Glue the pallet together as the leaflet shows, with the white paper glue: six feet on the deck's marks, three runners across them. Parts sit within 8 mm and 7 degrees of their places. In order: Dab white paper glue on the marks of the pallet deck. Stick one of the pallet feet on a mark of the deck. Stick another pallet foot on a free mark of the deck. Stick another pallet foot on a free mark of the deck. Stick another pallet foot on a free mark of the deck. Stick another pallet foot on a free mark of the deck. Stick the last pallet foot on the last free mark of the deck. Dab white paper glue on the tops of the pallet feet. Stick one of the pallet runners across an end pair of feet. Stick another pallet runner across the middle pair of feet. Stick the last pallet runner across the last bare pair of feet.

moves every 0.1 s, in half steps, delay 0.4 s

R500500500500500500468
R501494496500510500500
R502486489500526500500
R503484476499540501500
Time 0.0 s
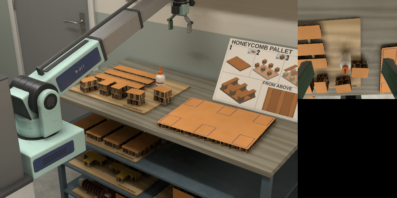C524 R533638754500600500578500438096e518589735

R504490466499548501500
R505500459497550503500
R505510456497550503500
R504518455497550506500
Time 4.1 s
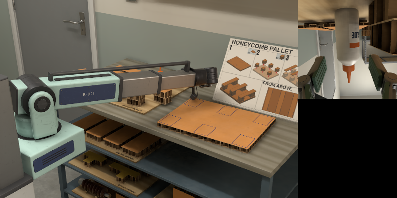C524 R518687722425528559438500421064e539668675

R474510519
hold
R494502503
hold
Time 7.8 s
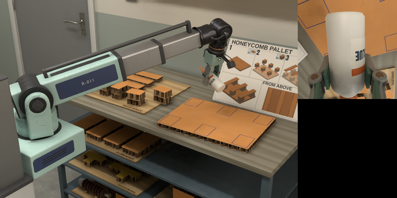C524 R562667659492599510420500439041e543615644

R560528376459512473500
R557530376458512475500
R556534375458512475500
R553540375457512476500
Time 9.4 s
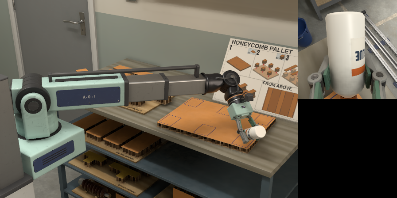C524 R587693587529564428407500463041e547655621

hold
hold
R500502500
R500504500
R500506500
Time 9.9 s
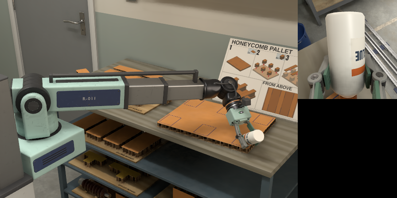C524 R587695586529562427407500463041e546658621

R500506500
hold
R500504500
R500506500
hold
R500506500
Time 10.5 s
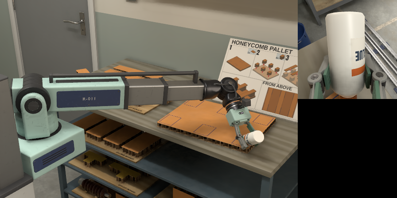C524 R587696586529562427407500463041e546659621

R500500500
hold
hold
hold
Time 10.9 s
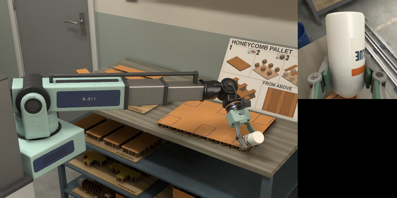C524 R587697586529562427407500463041e546659621

hold
hold
R506498514
R515498528
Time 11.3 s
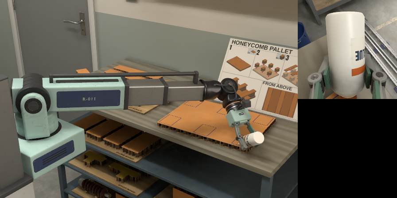C524 R587697586529562427407500463041e546659621

R524500539
R529500543
R530500544
R529498546
R530490547
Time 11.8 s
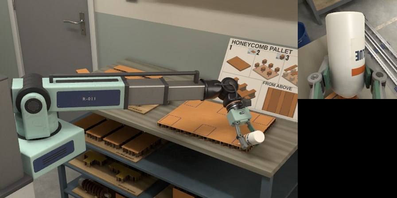C524 R589697589529562427407500463041e548659624

R535482551
R545480566
R556482584
R563488596
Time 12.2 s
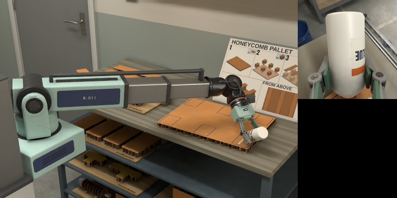C524 R593696596529562427407500463041e553659631

R568494603
R569504605
R568512600
R554518580
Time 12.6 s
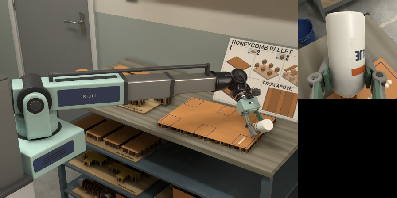C524 R602694608529562427407500463041e562657641

R539518558
R530512544500500500500
R527506541
R529502543
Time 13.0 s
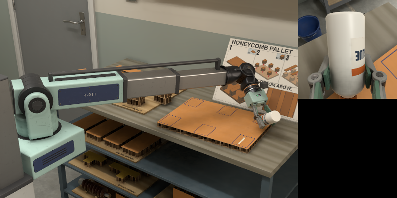C524 R613695624529562427407500463041e573658656

R530500544
R529498546
R524498544
R503490541
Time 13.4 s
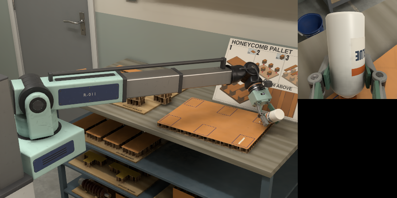C524 R617697631529562427407500463041e578660663

R476482541
R441480549
R413482559
R395490569
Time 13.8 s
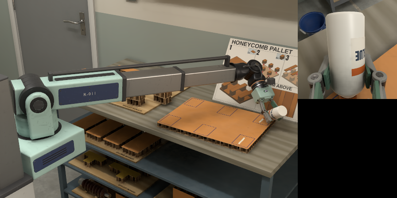C524 R621696638529562427407500463041e582659670

R390496573
R388504574
R393512572
R415516557
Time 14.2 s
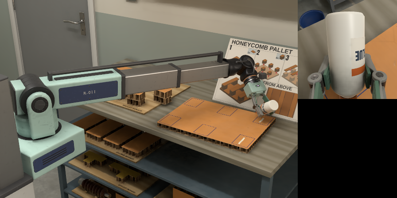C524 R610694647529562427407500463041e572657677

R438518538
R458514507
R468508482
R470502464
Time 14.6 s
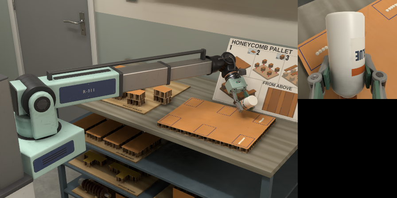C524 R595694658529562427407500463041e559657685

R471498457
R470498456
R468498455
R467490453
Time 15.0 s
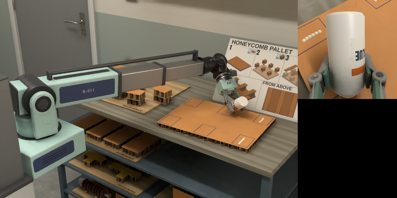C524 R587697658529562427407500463041e550659686

R465484449
R455480434
R446482417
R437488404
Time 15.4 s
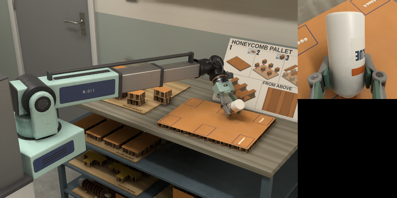C524 R582696651529562427407500463041e544659679

R432494397
R429504397
R431512401
R446516420
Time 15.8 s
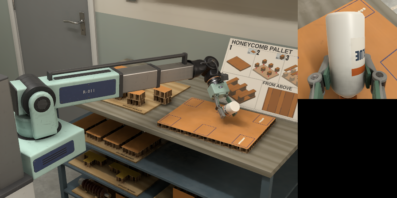C524 R574694639529562427407500463041e536657668

R461516442
R470512456
R473508459
R471502457
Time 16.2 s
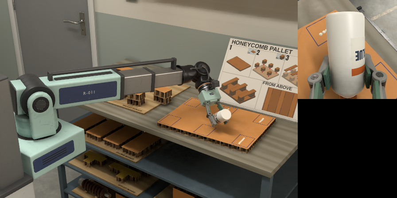C524 R563695623529562427407500463041e524657653

R470500456
R470498456
R469498460
R462490482
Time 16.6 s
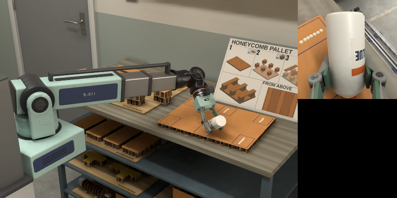C524 R558697616529562427407500463041e519659646

R452484508
R432480538
R412482557
R397488568
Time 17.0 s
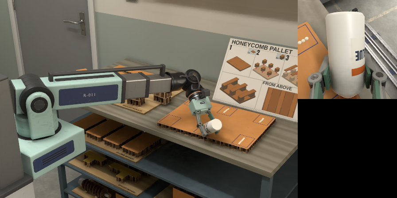C524 R553696610529562427407500463041e514658640

R390496573
R388506574
R393514572
R413518556
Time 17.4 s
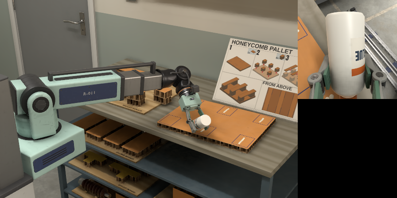C524 R540693617529562427407500463041e502656646

R441518541
R476512535500502500500
R504508537
R522502544
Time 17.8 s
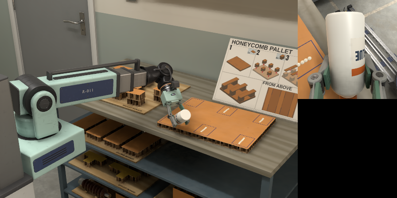C524 R523695629529561427407500463041e487657655

R529502546
R530500544
R529500543
R521500530
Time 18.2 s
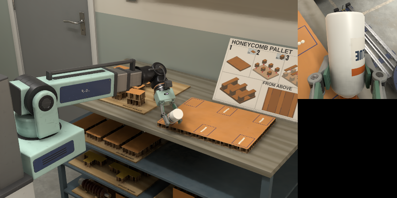C524 R521697635529561426407500464041e486659660

hold
hold
hold
hold
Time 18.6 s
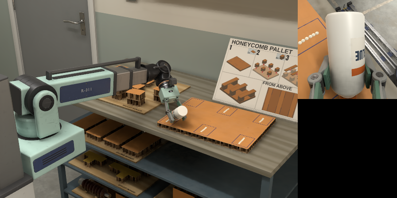C524 R526697642529562427407500464041e491659667

R512490516
R524482536
R542480563
R556484584
R565490598
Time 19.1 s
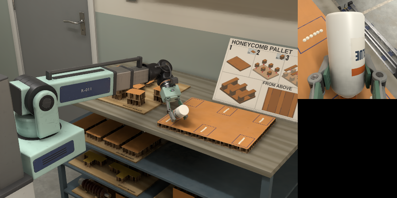C524 R527696643529562427407500464041e492659668

R569496602
R571504603
R568512600
R554516583
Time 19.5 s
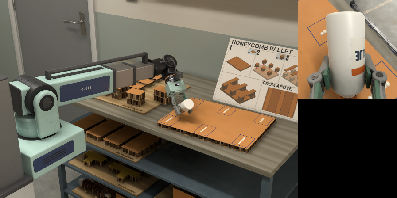C524 R535694654529562427407500464041e500657679

R539518558
R529512543
R527506538
R529502543
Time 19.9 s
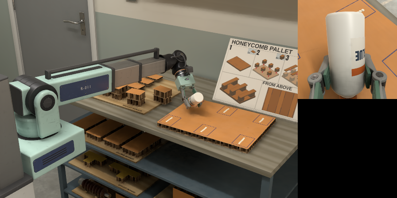C524 R546695670528561426407500464041e512658695

R530500544
R530500544
R529496543501498501500
R520478532509496502500
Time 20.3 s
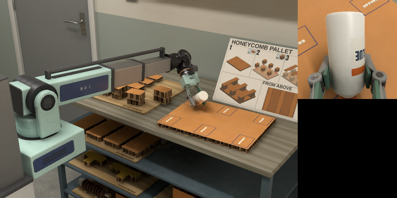C524 R550697677529561426407500464041e517659701

R509454519519494506500
R500436511530492511500
R493430510539488517500
R489430515543486521500
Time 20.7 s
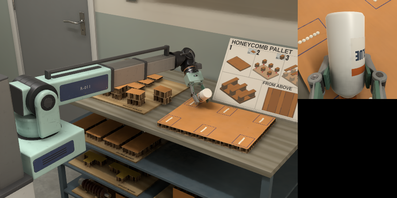C524 R555696684529562427407500463041e521658708

R484432518545486522500
R478434524545486522500
R474438528543486524500
R470442532543486524500
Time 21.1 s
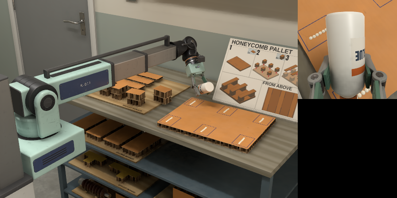C524 R555686686527577442409500458041e521642702

R466446537542486525500
R461452543544486526500
R457458544542486528500
R452464549542486528500
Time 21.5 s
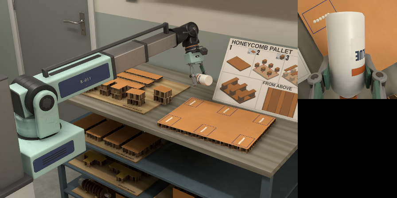C524 R551676690519592465413500451041e521626693

R451470550541486529500
R448478553541488529500
R447484555540488531500
R447490555540486531500
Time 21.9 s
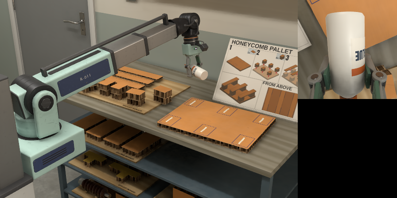C524 R544668697507599489417500444041e521616687

R446494556538486532500
R447500555540486534500
R447506555538486535500
R447512555538486535500
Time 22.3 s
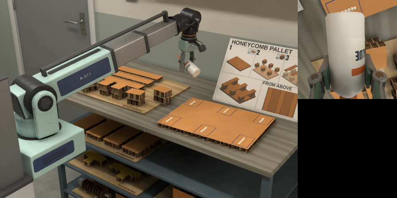C524 R536665706491599512421500438041e522614684

R446516553537486534500
R447520552535488535500
R450524549534488537500
R451530547536486538500
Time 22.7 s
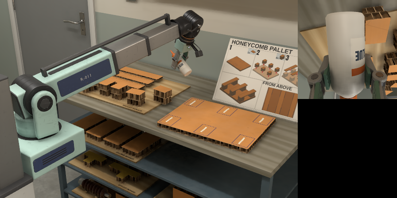C524 R527666715471591531427500432041e524618682

R454536544534486540500
R456540541533486538500
R461544540531486540500
R465550535531486540500
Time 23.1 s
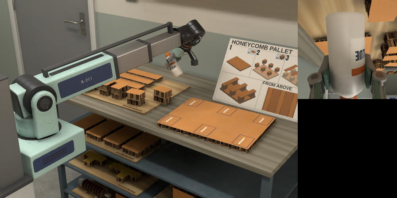C524 R519669724452575545432500427041e527629683

R470556530531486540500
R477560522530488541500
R484562515527488538500
R489562509520490529500
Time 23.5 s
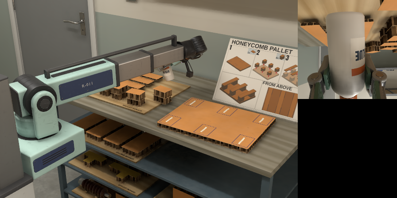C524 R512676730434554552438500422041e530646685

R494556503513494518500
R497540500
hold
hold
